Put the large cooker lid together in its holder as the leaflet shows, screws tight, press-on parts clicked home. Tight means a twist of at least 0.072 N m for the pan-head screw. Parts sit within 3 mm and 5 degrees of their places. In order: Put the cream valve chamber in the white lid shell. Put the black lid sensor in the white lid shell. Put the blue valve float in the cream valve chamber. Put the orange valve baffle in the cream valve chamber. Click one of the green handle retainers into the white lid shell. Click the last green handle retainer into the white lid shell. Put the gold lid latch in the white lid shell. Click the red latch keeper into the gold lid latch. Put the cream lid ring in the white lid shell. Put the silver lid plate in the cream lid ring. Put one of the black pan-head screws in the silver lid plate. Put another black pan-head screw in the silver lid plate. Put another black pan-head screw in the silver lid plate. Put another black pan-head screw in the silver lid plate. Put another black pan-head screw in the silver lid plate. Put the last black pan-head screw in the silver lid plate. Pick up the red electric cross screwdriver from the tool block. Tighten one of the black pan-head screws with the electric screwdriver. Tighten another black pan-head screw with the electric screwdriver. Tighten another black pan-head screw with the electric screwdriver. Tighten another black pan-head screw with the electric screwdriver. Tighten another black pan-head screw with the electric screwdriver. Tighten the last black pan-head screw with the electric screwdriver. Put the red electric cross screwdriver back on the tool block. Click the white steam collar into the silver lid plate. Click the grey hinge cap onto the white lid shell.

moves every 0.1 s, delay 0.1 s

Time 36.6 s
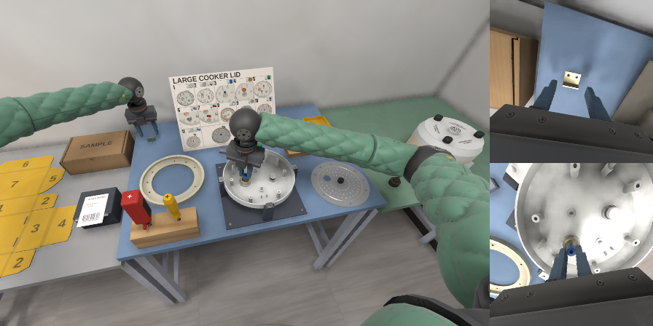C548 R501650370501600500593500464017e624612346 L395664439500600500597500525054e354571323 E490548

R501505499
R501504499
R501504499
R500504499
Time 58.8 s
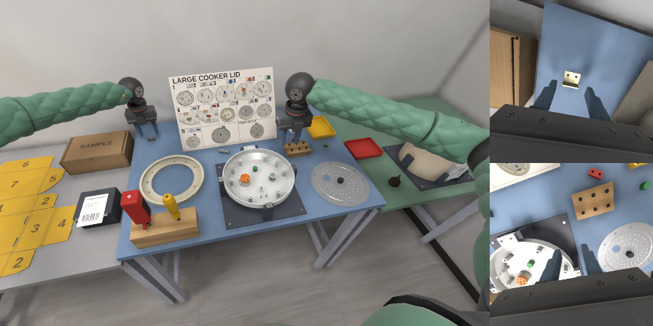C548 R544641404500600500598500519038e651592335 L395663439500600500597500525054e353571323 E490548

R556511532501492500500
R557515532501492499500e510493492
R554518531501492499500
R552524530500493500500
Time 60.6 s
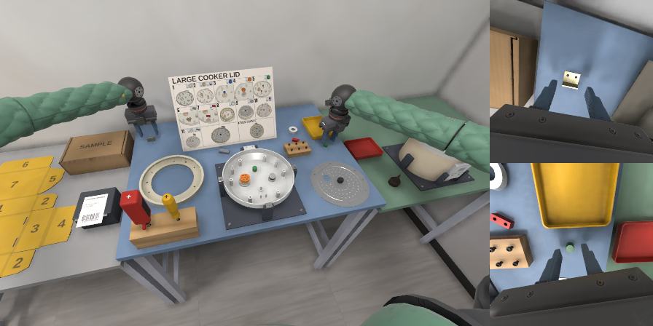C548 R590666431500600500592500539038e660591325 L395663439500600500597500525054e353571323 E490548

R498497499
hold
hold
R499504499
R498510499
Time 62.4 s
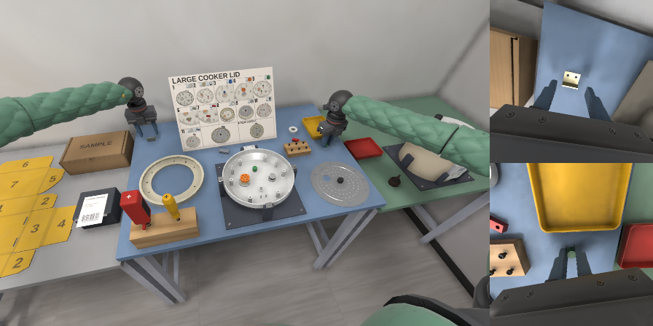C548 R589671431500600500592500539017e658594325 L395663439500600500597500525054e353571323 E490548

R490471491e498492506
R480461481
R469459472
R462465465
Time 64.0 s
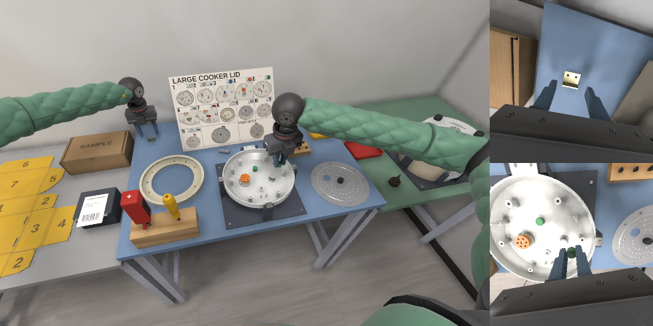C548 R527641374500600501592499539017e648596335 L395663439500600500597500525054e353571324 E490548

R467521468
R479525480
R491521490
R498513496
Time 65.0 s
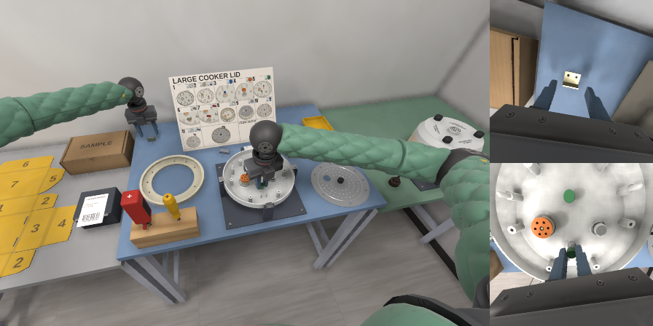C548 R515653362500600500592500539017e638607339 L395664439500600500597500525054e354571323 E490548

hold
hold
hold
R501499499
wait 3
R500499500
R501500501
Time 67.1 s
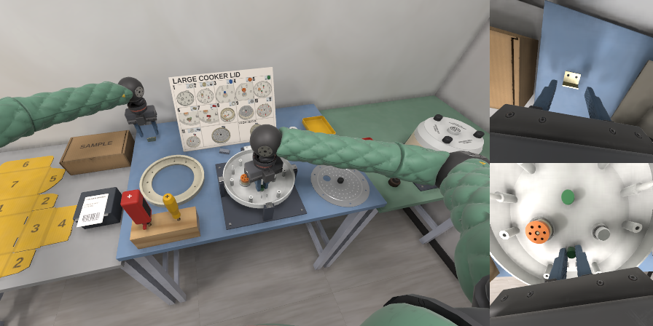C548 R515657363500600500592500539017e638609338 L395663439500600500597500525054e354571324 E490548

R500499499
hold
hold
hold
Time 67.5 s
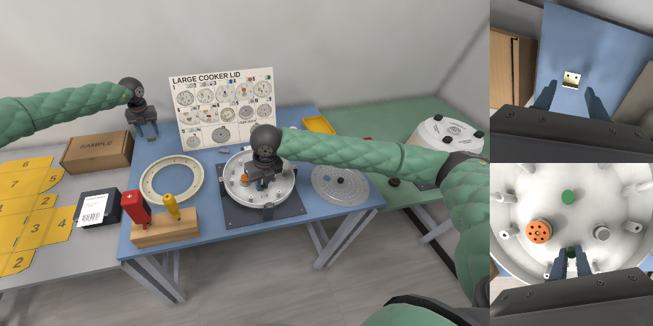C548 R515657363500600500592500539017e638608338 L395664439500600500597500525054e354571324 E490548

hold
R500501499
R500504499
R500506499
R500508499
R501509499
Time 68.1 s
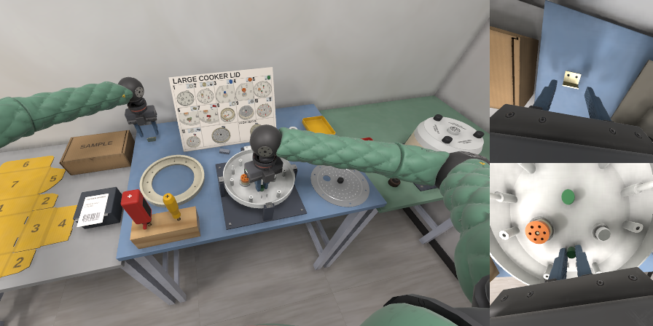C548 R515657363500600500592500539017e638609338 L395663439500600500597500525054e354571324 E490548

R501510499
hold
R501511499
hold
hold
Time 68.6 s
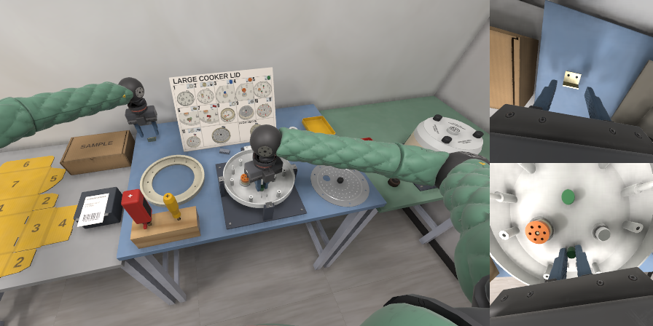C548 R515657364500600500592500539017e638609339 L395664440500600500597500525054e354572325 E490548

R501507499
R501503499500500500510
R501502499500500500508
hold
hold
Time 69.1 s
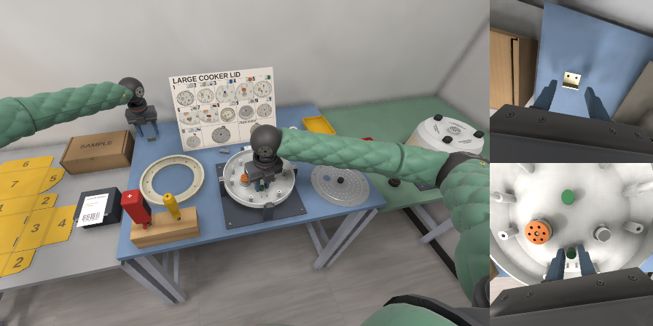C548 R515658363500600500592500539025e638609338 L395664439500600500597500525054e354571324 E490548

R500496498 L500498498
R500486498 L500505499
R500475499 L500512500
R505470506500501500500 L500514500500501500500
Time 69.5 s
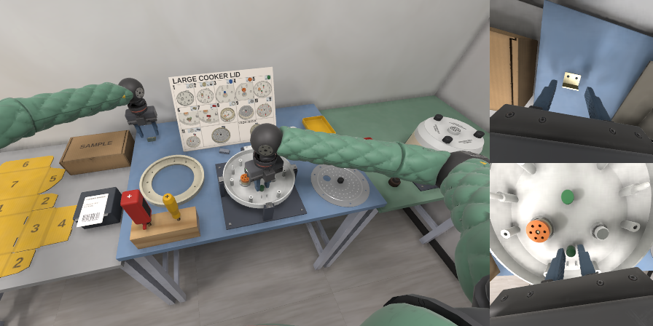C548 R515655363500600500592500539025e638608338 L395665439500600500597500525054e354572324 E490548

R511469515500502500527 L499511500
R521473529500505500500 L500507499
R530478541500509500500 L500503499500500500460
R535487547500512500500 L500500499500500500460
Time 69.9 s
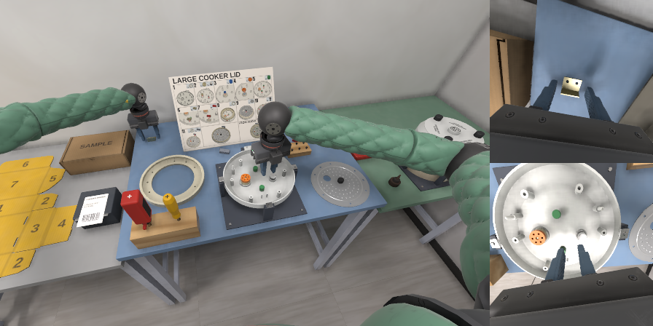C548 R522643372500600500594500534025e642602339 L395670440500600500597500524054e356575324 E490548

R538494550500513500500e513487495 L500499499500500500460
R538501549500514500500e510489496 L500498499500500500460
R537504549501515500500 L500498499500500500490
R537508549501516500500 L500499499501500500490
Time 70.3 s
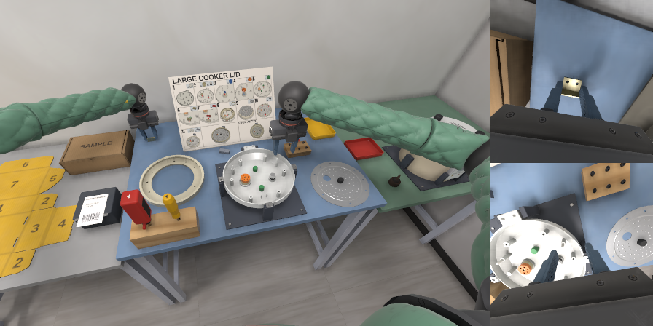C548 R537642393500600499599500515052e648596335 L395670440500600500597500524033e356575324 E490548

R536510547501516500500 L500499498501500500490
R537511548501516499500 L499498498500500500500
R538512548501516499500
R537514547500515500500 L499499499
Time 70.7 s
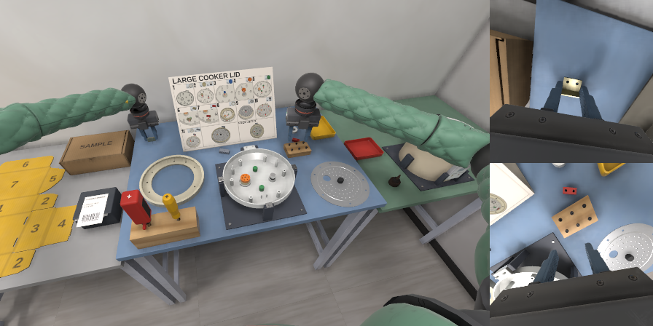C548 R553646414500600500600500492052e651595333 L395670440500600500597500524033e355575324 E490548

R536514546500514500500
R534513543501512499500e487503511
R530512539501509499500e486502512
R524510531501506499500
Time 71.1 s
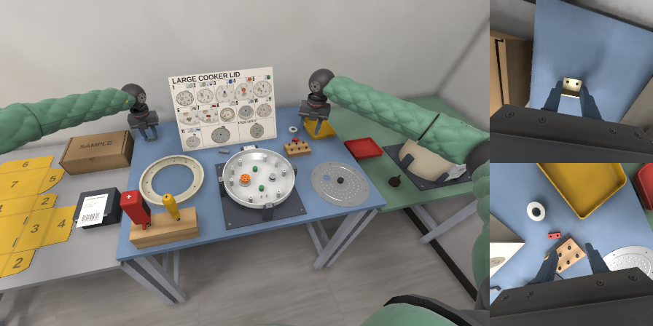C548 R568653433500600499596500472052e649595334 L395670439500600500597500524033e355575324 E490548

R517507521501504500500
R508503510
hold
hold
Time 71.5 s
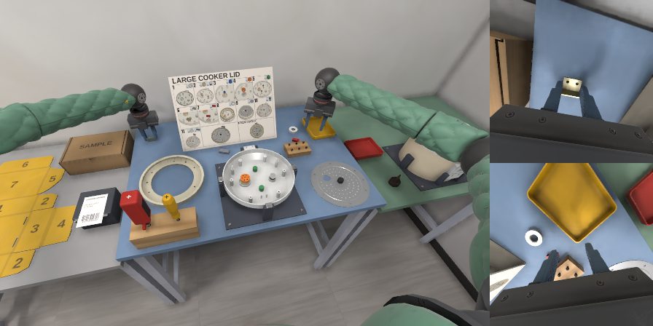C548 R575656441500600500595500468052e647595336 L395670439500600500597500524033e355575324 E490548

hold
hold
hold
R498498499
hold
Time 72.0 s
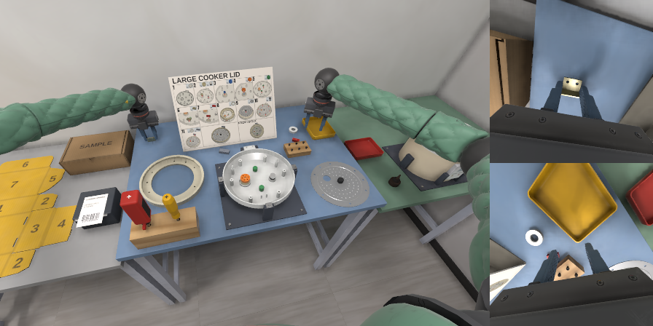C548 R575656442500600500595500468052e647595336 L395670439500600500597500524033e355575324 E490548

hold
hold
L499493498
L501485496
L509471489
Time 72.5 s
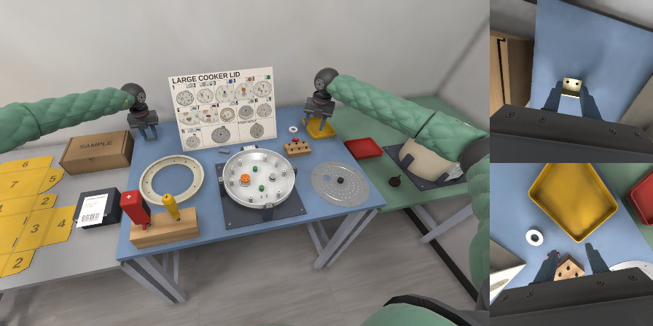C548 R574656441500600500595500468052e647595336 L395669439500600500597500524033e355574324 E490548

L520461480
L532460470
L540468461
L547475457
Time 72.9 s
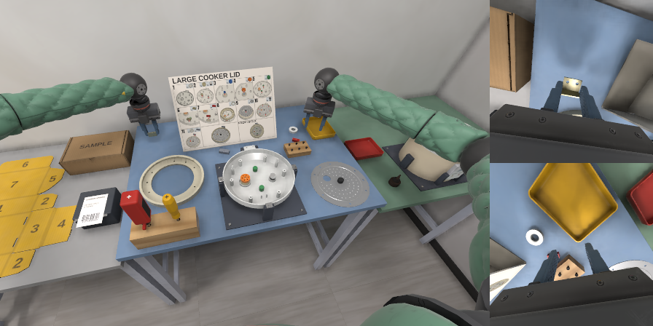C548 R574656441500600500595500468052e647595336 L405655430500600501597500524033e349567320 E490548

L548480456e499492500
L550484456
L550485455
L551488455499501499500
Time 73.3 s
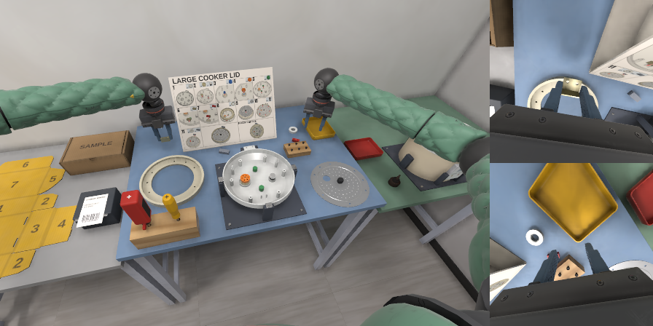C548 R574656442500600500595500468052e647596337 L425647412500600501597500524033e345562317 E490548

L552488456
L553490457
L553491459e518499517
R499498499 L554492461
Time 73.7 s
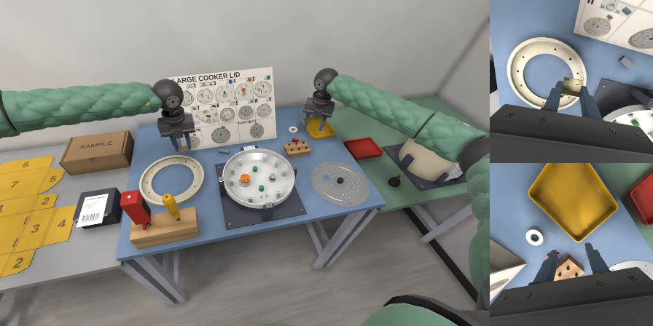C548 R574656442500600500595500468052e647596337 L447643394500600500597500523033e347561319 E490548

L555492463
L557493466500501500500
L558492468
L559493469
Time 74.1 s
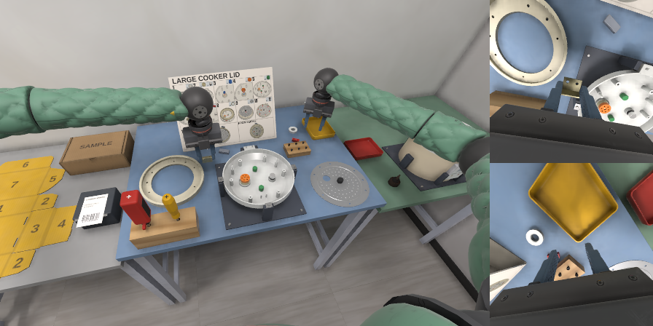C548 R574656442500600500595500468052e646596337 L471640380500600501597500523033e356561327 E490548

L558495468
L557498466e543508526
L556502463500501499500e546508525
L553509463
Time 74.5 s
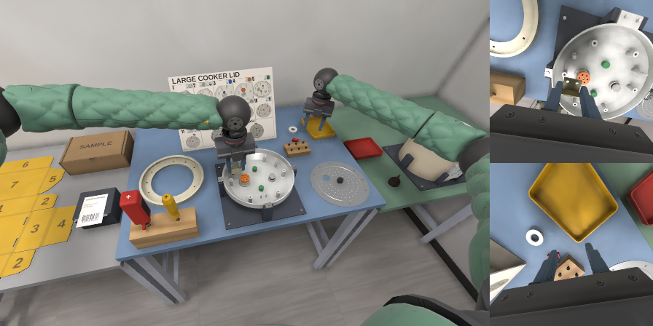C548 R574656442500600500595500468052e646596337 L496639366500600500597500522033e372562338 E490548

L548515464
L536523472
L524528481
L511523490
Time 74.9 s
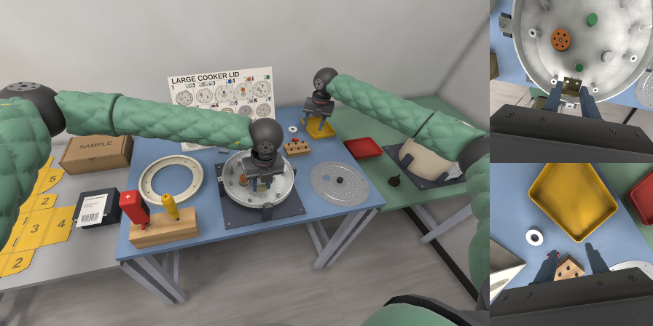C548 R573656442500600500595500468052e645596337 L514647353500600500598500522033e389568346 E490548

L502513496
hold
L499500498
hold
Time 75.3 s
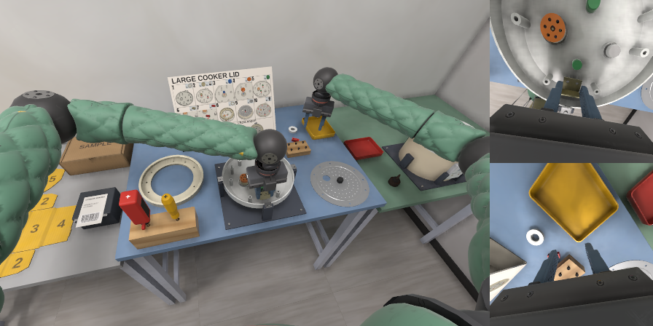C548 R573656442500600500595500468052e646596337 L516652352501600500598499522033e392573347 E490548

hold
hold
hold
hold
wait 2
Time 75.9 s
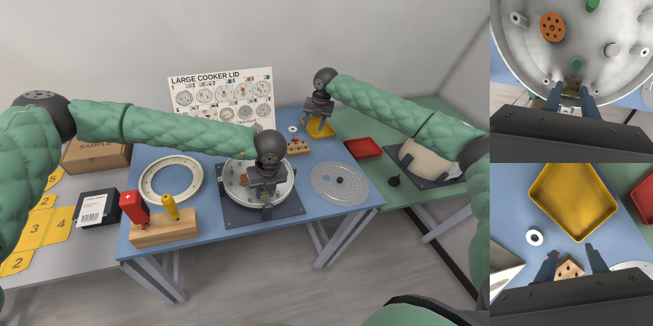C548 R573656442500600500595500468052e646596337 L516652352501600500598499522033e392573347 E490548

L499499499
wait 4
L499499499
L499501499500499500500
L499503499
L500504499
L500504499
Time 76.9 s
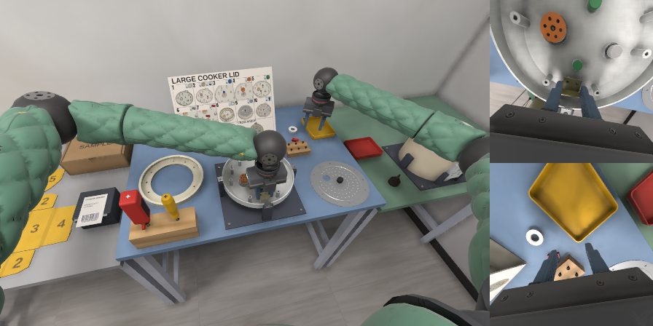C548 R573656442500600500595500468052e646596337 L516653352501600500597499523033e392574347 E490548

L499498499
hold
L499496499
hold
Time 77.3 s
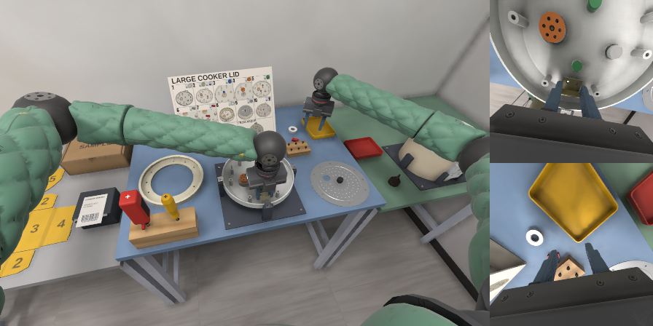C548 R573656442500600500595500468052e646596337 L516653352501600500597499523033e392574346 E490548

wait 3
L500498499500501500500
hold
L500499498
L500501498
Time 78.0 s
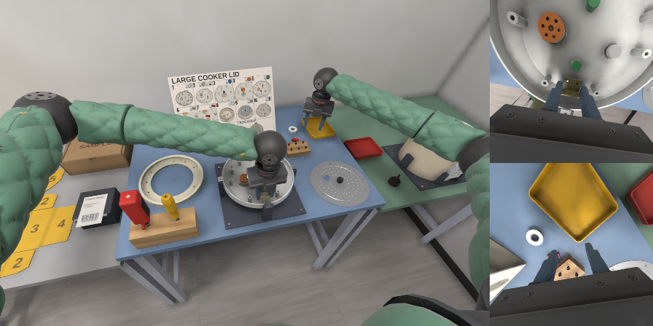C548 R573656442500600500595500468052e646596337 L516653352501600500598499522033e392574347 E490548

L499503499
L499504499
L499504499
L499503499
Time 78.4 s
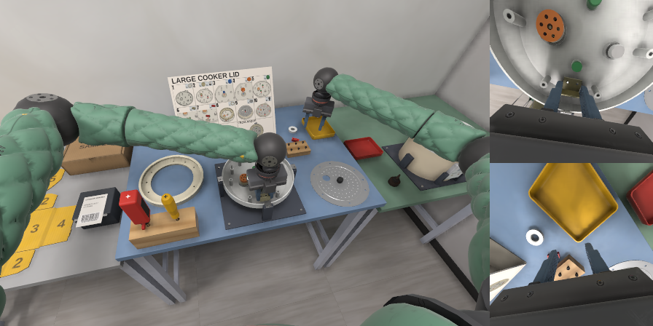C548 R573656442500600500595500468052e646596337 L516655352501600500598499522033e393575347 E490548

L499503499
L500503499
L500503499
L499503499
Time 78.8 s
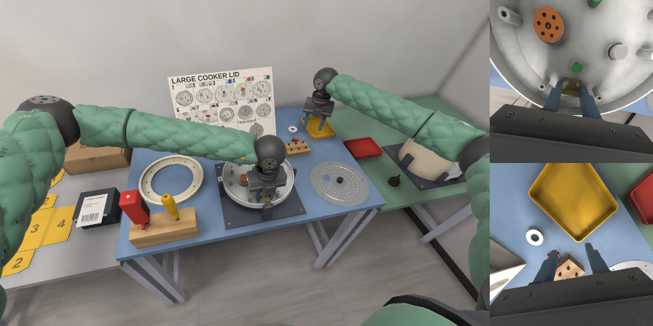C548 R573656442500600500595500468052e646596337 L516657352500600500598500522033e393576346 E490548

hold
L499499499
hold
hold
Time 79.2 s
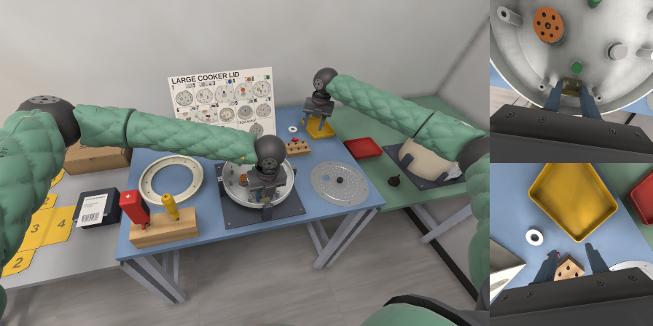C548 R573656442500600500595500468052e645596337 L516657352500600500598500522033e393576347 E490548

hold
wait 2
L499499498500500500510
L499499498500500500508
hold
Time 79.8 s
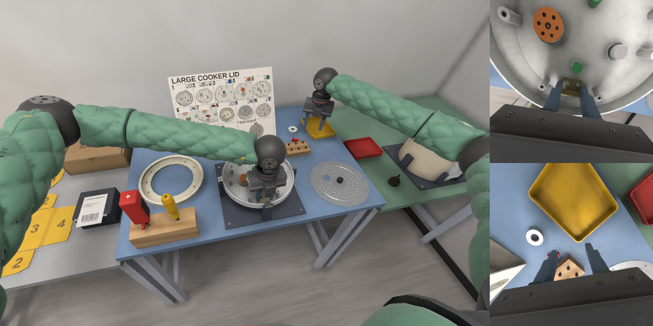C548 R573656442500600500595500468052e646596337 L516657352500600500598500522033e393576347 E490548

hold
hold
L499491499
L499480499
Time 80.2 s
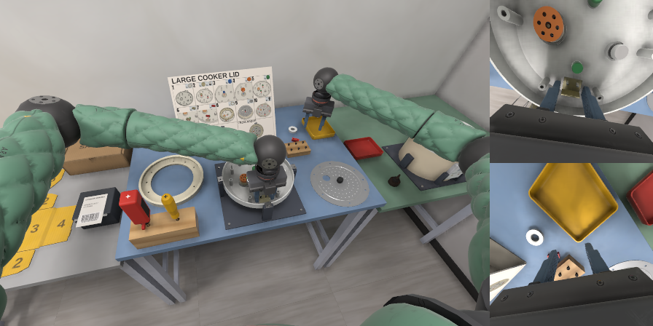C548 R573656442500600500595500468052e646596337 L516657352500600500598500522041e393576346 E490548

R493494497 L492469502
R483489495 L480464507500500500483
R472495493 L464468513
R464511491 L450475519500499500500
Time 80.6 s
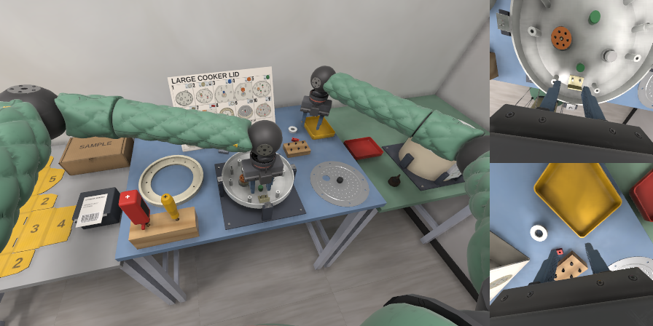C548 R569654441500600500595500468052e644596338 L511645354500600500598500522041e388569346 E490548

R467523492 L442486521500498500500
R478525495 L441494522
R490519497 L441501522500498500500
R497512498 L442505522
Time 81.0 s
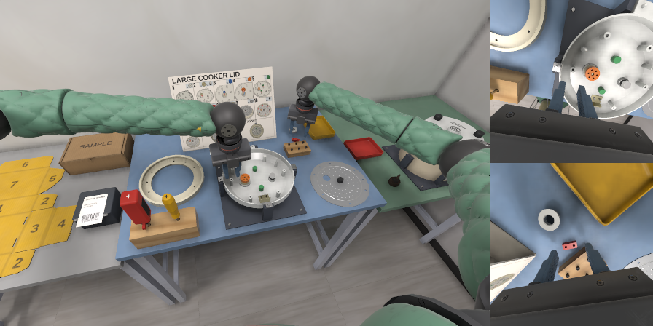C548 R558663438500600500595500468052e640601340 L488640364501600500597499524024e369563336 E490548

R500505498 L441509521500498501500e463498473
L440512521
L440514521501498500500
L440516521
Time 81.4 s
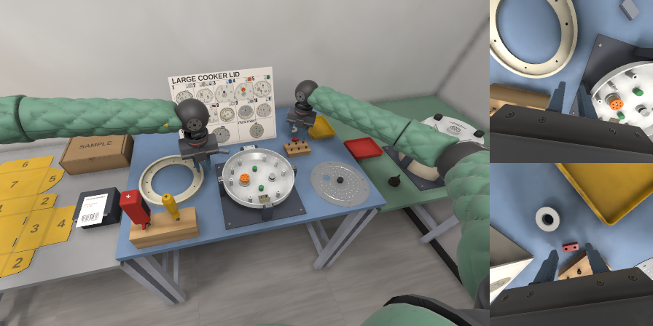C548 R558666438500600500595500468052e639603340 L463644373500600500597500526024e352562324 E490548

L443516520500499500500
L447516518500499501500
L456513515
L467509511e492501491
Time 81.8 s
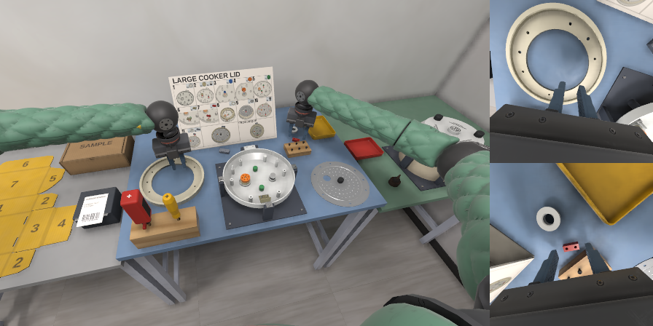C548 R558666438500600500595500468052e639603340 L440652382500600500596500528024e341564312 E490548

L480505506500499500500
L492501501
hold
hold
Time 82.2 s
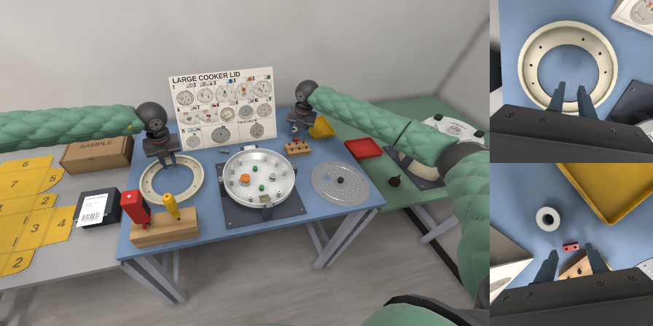C548 R558665438500600500595500468052e639603340 L433654384500600500596500529024e337564308 E490548

hold
hold
R499504499500501500500e492502505
R499510499500502500500
R499510499
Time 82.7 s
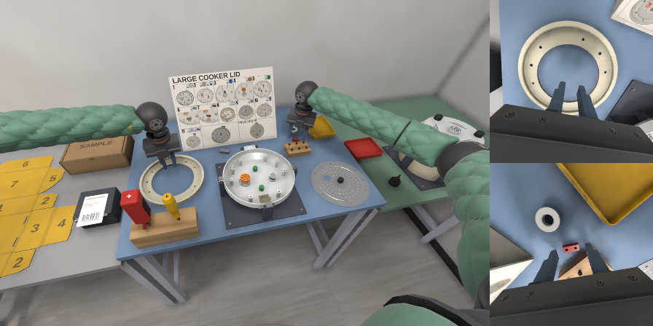C548 R558667438500600500594500467052e639603340 L433654384500600500596500529024e337564308 E490548

R499507499
R500504499
R500502499
hold
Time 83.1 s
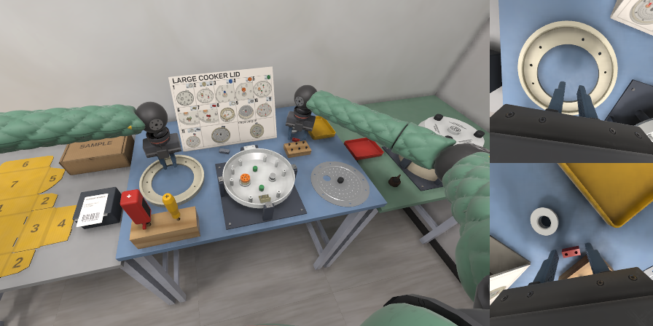C548 R558671438500600500594500466052e638604340 L433654384500600500596500529024e337564308 E490548

R499498499
R499498499500500500460
R499498499500500500460
R499498499500500500460
R500498499500500500469
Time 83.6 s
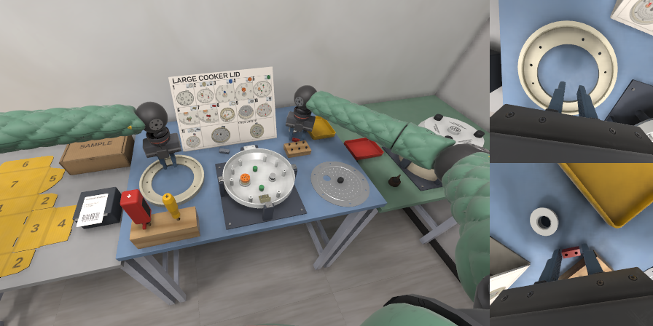C548 R558671438500600500594500466031e638604340 L433654384500600500596500529024e337564308 E490548

hold
hold
hold
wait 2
R499485499
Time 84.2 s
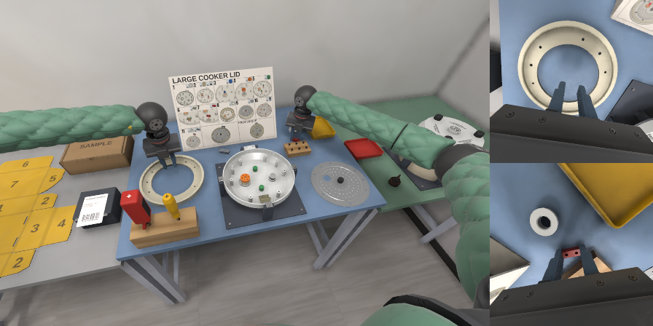C548 R558671438500600499594500466031e638604340 L433654384500600500596500529024e337564308 E490548

R498470497
R494460487501499500500
R488459474500497500500
R481460460500494500500e507489499
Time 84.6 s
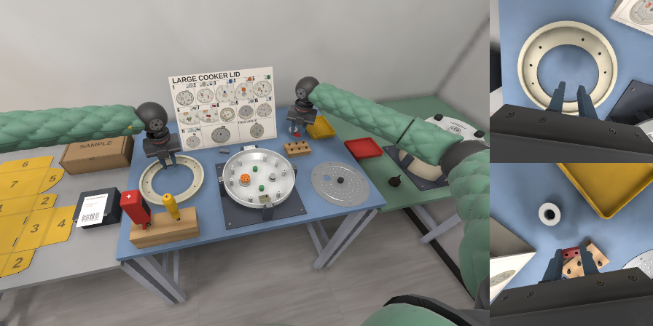C548 R557659435500600500594500467031e640601340 L433654384500600500596500529024e337564308 E490548

R475465451499491500500e506491499
R472471445499489500500e505495498
R470477442499488500500e502501498
R470481441499487500500e501501499
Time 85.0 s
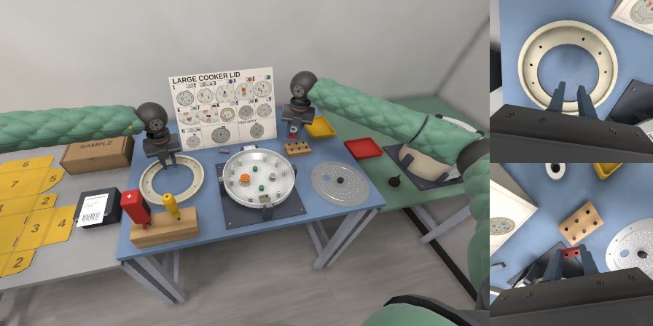C548 R547646415500600500598500480031e646597337 L433654384500600500596500529024e337564308 E490548

R469485440499487500500e498502501
R469489440499487500500
R469492440499486500500
R469496439499486500500
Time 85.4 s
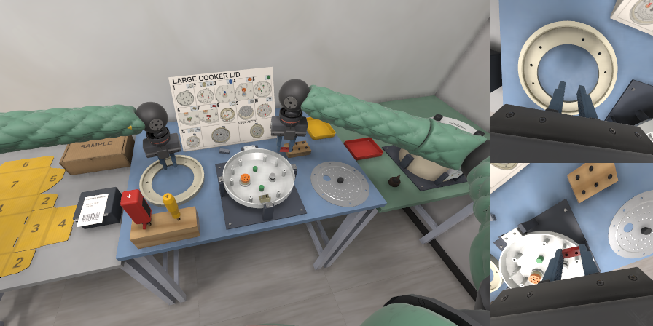C548 R534641390500600500600500499031e648597336 L433654385500600500596500529024e337564309 E490548

R469501439499487500500
R470508440499489500500
R471515442499491500500
R477522456500493501500e485519502
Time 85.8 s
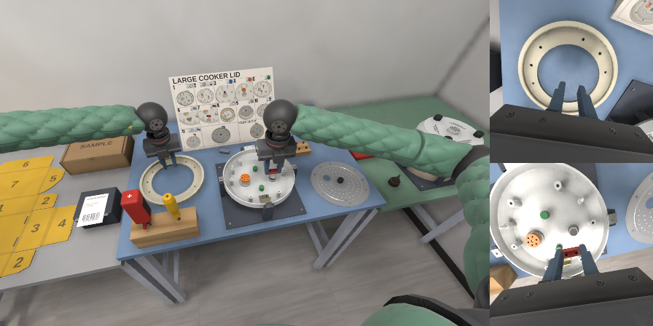C548 R522642366500600500599500517031e644602337 L433654385500600500596500529024e337564309 E490548

R485528470e490517499
R493522485500498500500
R499513495
hold
